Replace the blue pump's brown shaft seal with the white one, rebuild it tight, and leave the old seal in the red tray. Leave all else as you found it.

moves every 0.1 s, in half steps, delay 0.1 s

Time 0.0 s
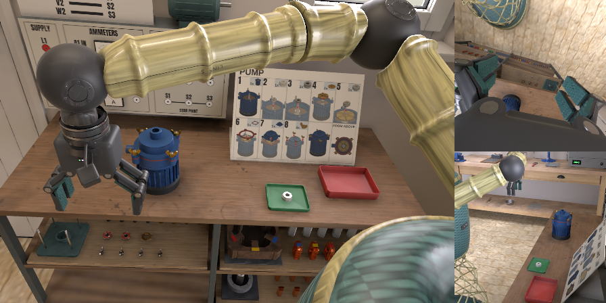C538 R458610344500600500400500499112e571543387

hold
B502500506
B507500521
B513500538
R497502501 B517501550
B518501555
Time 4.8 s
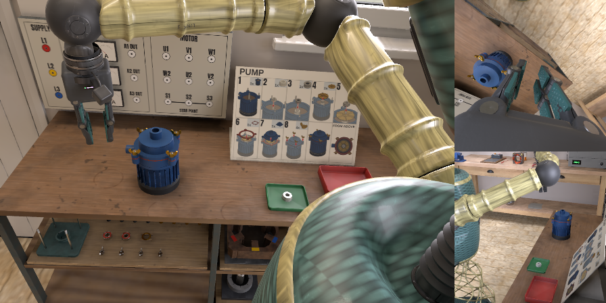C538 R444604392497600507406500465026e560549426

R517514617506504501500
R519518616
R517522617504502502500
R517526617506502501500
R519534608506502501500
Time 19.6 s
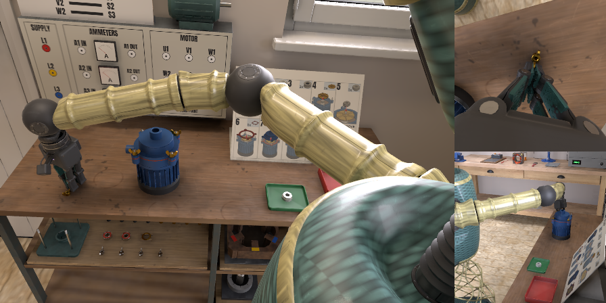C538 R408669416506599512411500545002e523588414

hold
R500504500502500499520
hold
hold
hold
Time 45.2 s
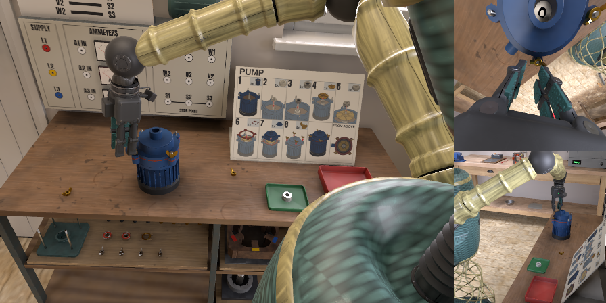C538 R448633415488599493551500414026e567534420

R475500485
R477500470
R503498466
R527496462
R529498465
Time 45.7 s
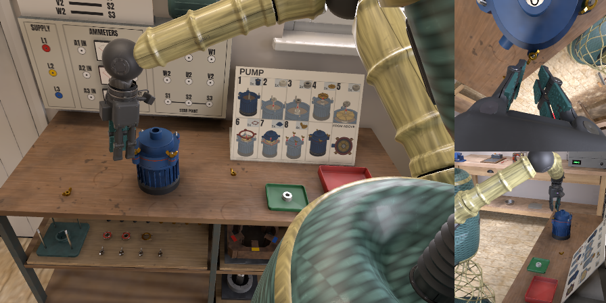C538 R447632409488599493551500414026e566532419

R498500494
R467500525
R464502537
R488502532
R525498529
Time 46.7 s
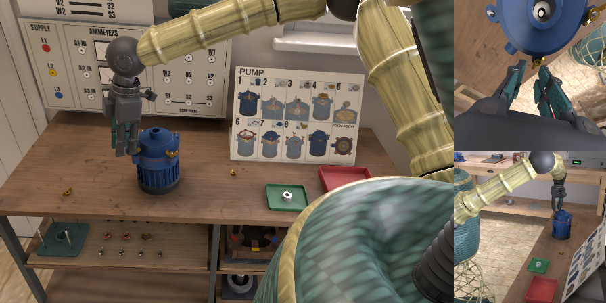C538 R446633413488599493551500414026e567533420

R504504495
hold
hold
R497500495500500500474
hold
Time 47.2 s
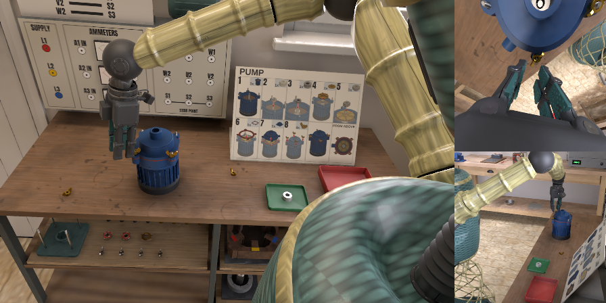C538 R446633412488599493550500414026e566533419

hold
R501500502
R501498502
R503494501
R501488502
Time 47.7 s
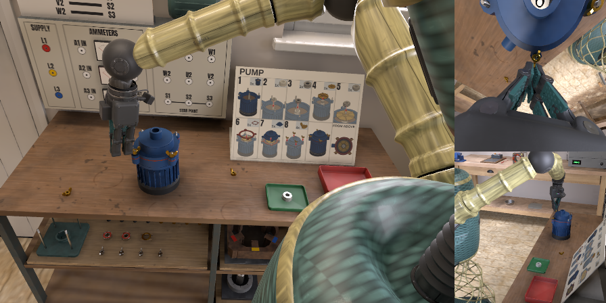C538 R446633412488599493550500414002e565533419

R500484500
R500484500
hold
hold
hold
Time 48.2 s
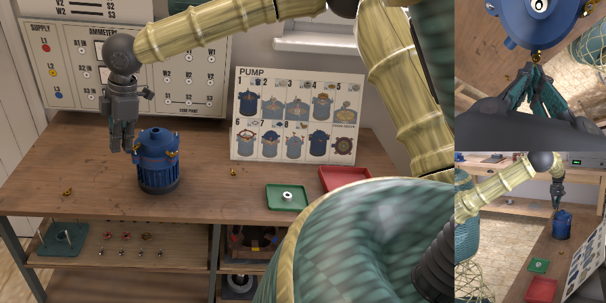C538 R446630412488599493550500414002e566532419

R496482498500492500500
R491468494500478500500
R481482486500456500500
R469510480500434500500
R460542477500416500500
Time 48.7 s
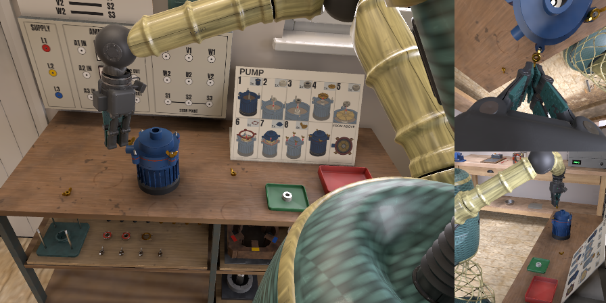C538 R443627410490599490570500429002e565534419

R456566475500408500500
R457586473500408500500
R461598476500414500500
R466604479501426502500
R474604484501442502500
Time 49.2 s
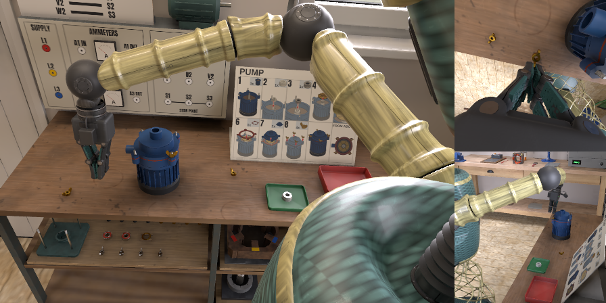C538 R432648403501599486600499503002e549557424

R485590489501462502500
R491572494501480502500
R496552498
R500536500
R500518500
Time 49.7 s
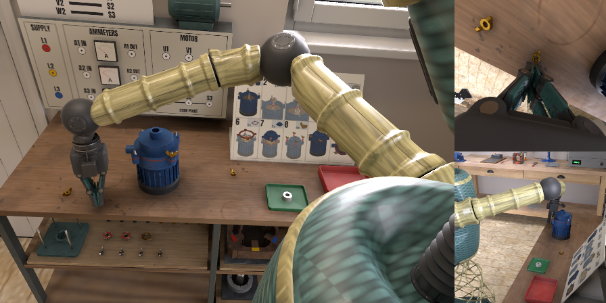C538 R429668401504599486596500528002e540572424

hold
R501504502
hold
R501504502499500498520
hold
hold
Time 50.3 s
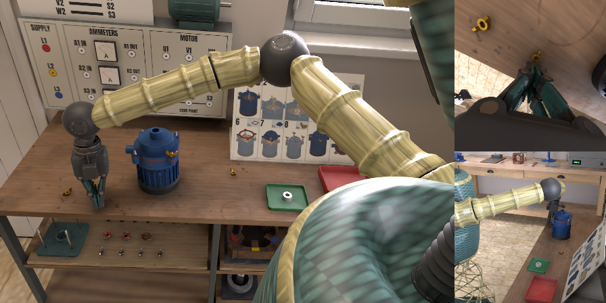C538 R429669401504599487596500528003e540573424

hold
R502496499
R502490499
R500476500
R502442499
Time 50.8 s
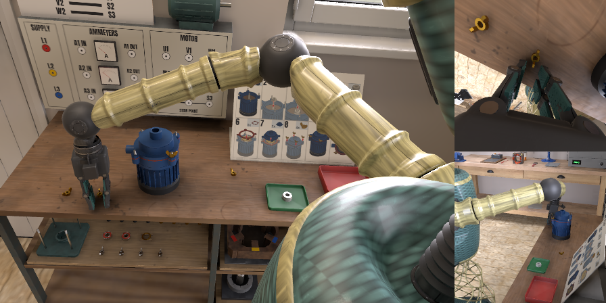C538 R429669401504599487596500528026e540573424

R507410500
R518390502
R528382502
R543384507500498500500
R559390508500496500500e568444511
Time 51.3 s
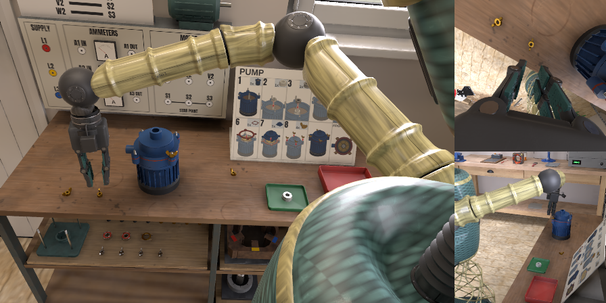C538 R433645402504599487596500528026e547559424

R578404512499496498500
R597422514499496498500
R609444515497496499500
R618466516499494498500
R619498518
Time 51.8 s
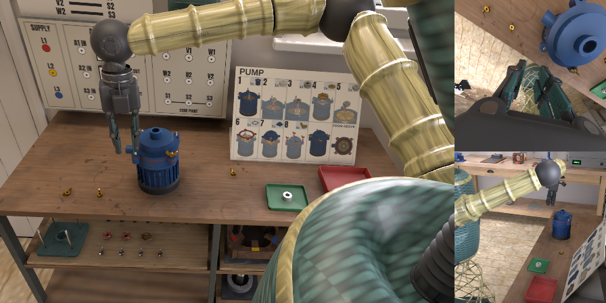C538 R455621405503599487595501531026e571545428

R608524516499496498500
R576540511
R541542506498498497500e533526516
R514528500
hold
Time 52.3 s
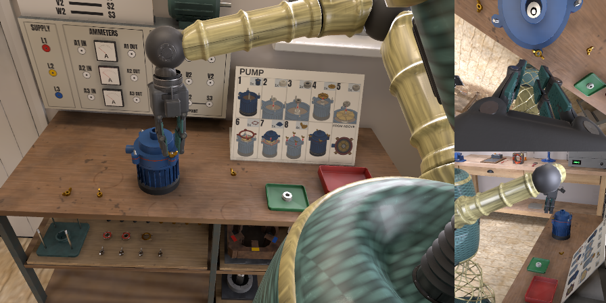C538 R479626409504599487594501534026e593546433

R502500499
hold
hold
hold
R496512491
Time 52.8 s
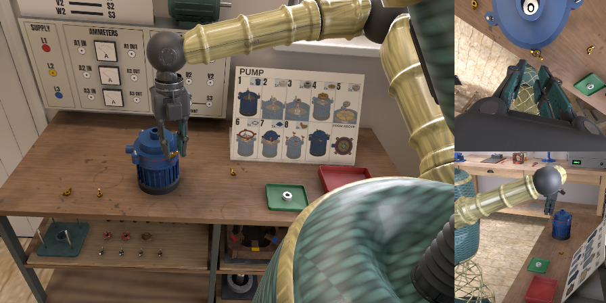C538 R479627409505599487594500534026e594547433

R494524485
R496528488
R499522498
R499512506
R496504512
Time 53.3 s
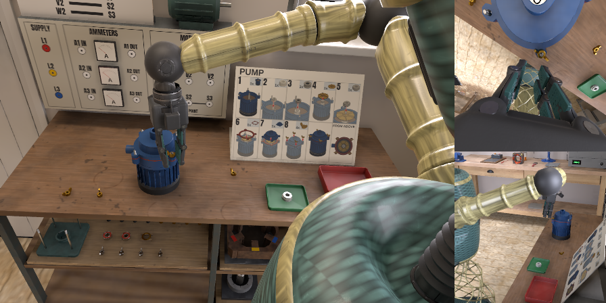C538 R478633406505599487594500535026e592549434

R488500532
R486500543
R494500516
R509500477
R522498473
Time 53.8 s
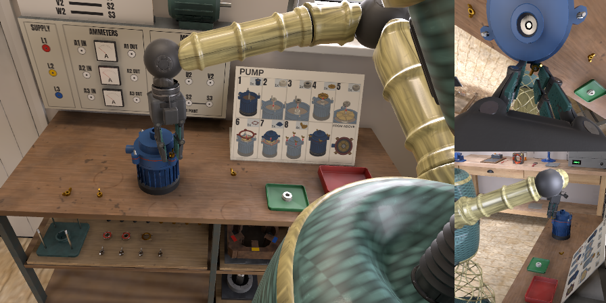C538 R476633412505599486594500534026e591551434

R534496496
R543500517
R541502521
R506500498e507504503
R468500471e464500498
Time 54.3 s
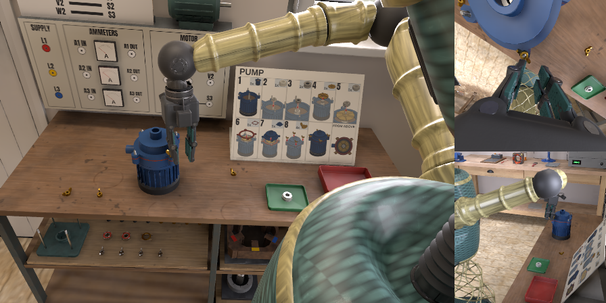C538 R485633411505599487594500535026e599549435

R455500473e453500496
R464500493
R478500527
R486500546
R495500513
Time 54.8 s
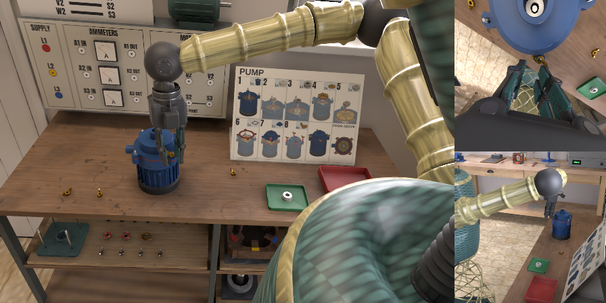C538 R477633410505599487594500535026e591550434

R507500471
R521498471
R534498493
R544500518
R542500522500500500500
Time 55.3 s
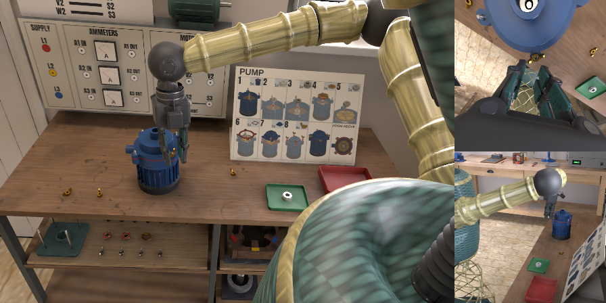C538 R480633409505599487594500535027e594549434

R508500502
R469500473
R455502473
R464500493e466506499
R478500527
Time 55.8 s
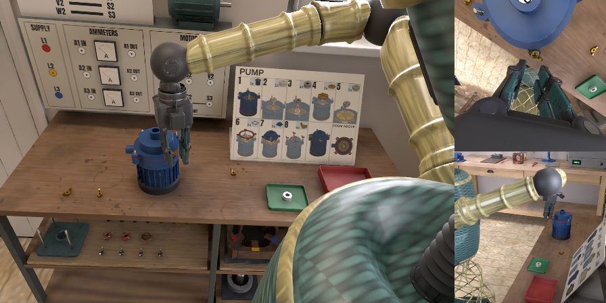C538 R479633407505599487594500535026e593549434

R486500546
R496500512
R508500473
R522498472
R533498495
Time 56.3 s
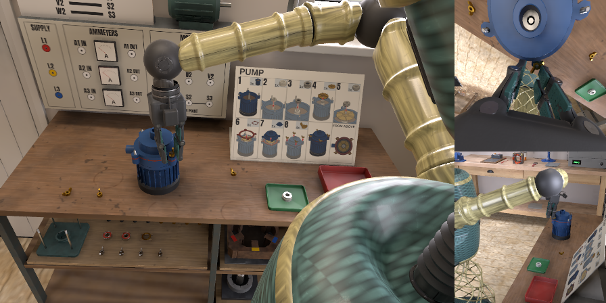C538 R477633410505599487594500535026e591550434

R543500517
R542502522
R510500500
R469500473e464500498
R455500473e453504498
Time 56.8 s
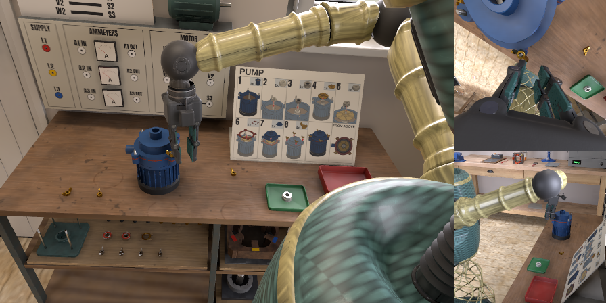C538 R485633411504599487594501535026e599549434

R464502493e464504498
R478500527e481506501
R485498545
R497498517
R507500478
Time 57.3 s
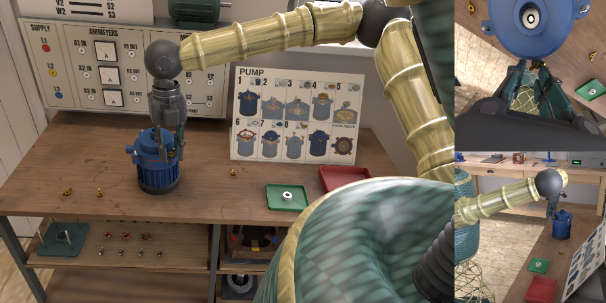C538 R477633412505599487594500535026e591551434

R509498474
R505498489
hold
hold
R514498500
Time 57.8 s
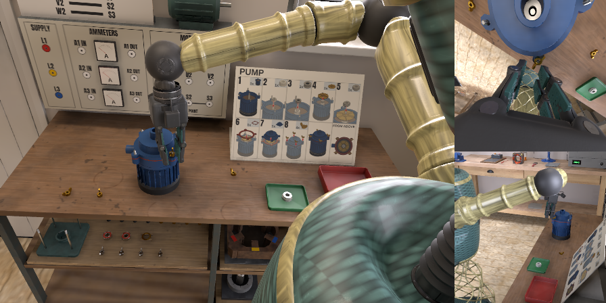C538 R478633409505599487594500535026e592550434

R530498501
R542500512
R540500519
R506500498
R468500471
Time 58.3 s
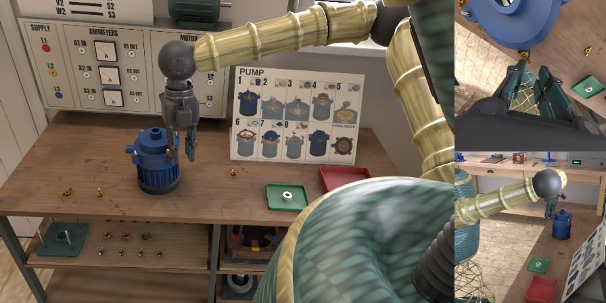C538 R485633412505599487594500535026e599549435

R454500471
R464500493e466508499
R478500527
R487502548
R495500513
